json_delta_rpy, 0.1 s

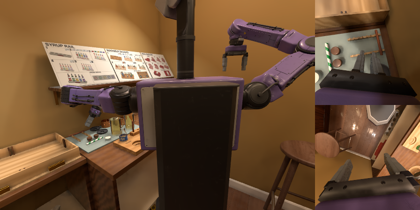R 378 -313 424, 0 0 -100, 0 100 0, 94. L 412 638 89, -34 46 -82, 81 59 -1, 21. Base. Camera -479 62 428, 97 8 -23, 7 -100 -4

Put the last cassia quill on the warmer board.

{"left": {"position": {"x": 1.0, "y": 14.3, "z": -4.0}, "rotation": {"roll": 0.2, "pitch": 0.1, "yaw": 3.9}}}
